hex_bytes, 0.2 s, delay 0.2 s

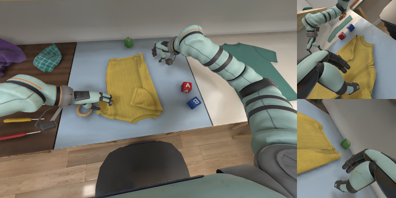R 62 372 399, -12 98 14, -61 -18 77, 30, tips 13 18 105, 17 60 105, 3 61 105. L -163 383 138, 17 99 1, -90 16 -40, 36, tips 13 -15 104, 17 -64 105, 4 -63 105. Base. Head -9 49. Camera 439, 4 91 41, 100 -4 0

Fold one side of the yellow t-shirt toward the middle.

800800800800800800A178008008008008008008008008007F084E7FB7BA7EC8CFAD38007E680080081A80080081A800800800800800800
